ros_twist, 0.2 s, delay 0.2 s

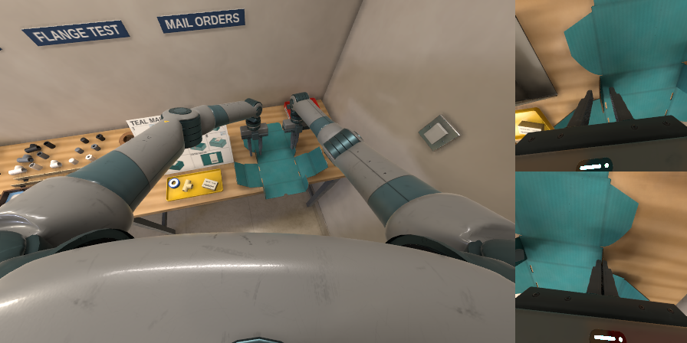R 680 -186 47, -23 -5 -97, 21 -98 0, 2. L 634 21 47, -24 -5 -97, 20 -98 0, 40. Base. Head 1 63. Camera 122 1 831, 45 1 -89, 2 -100 0

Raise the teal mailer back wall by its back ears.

right_twist: {linear: {x: 0.000, y: 0.000, z: 0.000}, angular: {x: 0.00, y: 0.00, z: 0.00}}
right_gripper: {position: 0.000}
left_twist: {linear: {x: -0.002, y: -0.002, z: 0.002}, angular: {x: 0.00, y: -0.02, z: 0.04}}
left_gripper: {position: 0.027}
cmd_vel: {linear: {x: 0.000, y: 0.000}, angular: {z: 0.00}}
head: {pan: 0.00, tilt: 0.00}
